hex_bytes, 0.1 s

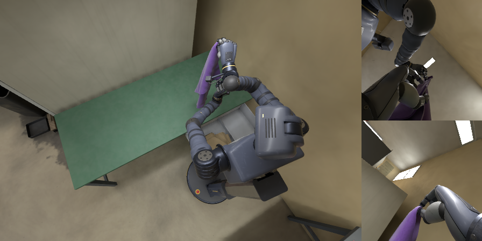R 191 591 654, -14 34 93, -4 -94 34, 0, tips 16 41 123, 17 51 124, 6 45 63, -10 43 56, -22 42 51. L 252 839 643, -39 -71 59, -39 71 59, 17, tips 15 -24 124, 15 -69 125, 6 -44 74, -10 -40 66, -22 -39 59. Base. Camera 2183, 1 92 38, 100 -1 0

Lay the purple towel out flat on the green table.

800800800800800800FFF8008008008008008008008008008008008008008008008008087FD800800800E3F8047BD7F18048457F1800800800800800800800800800800800800
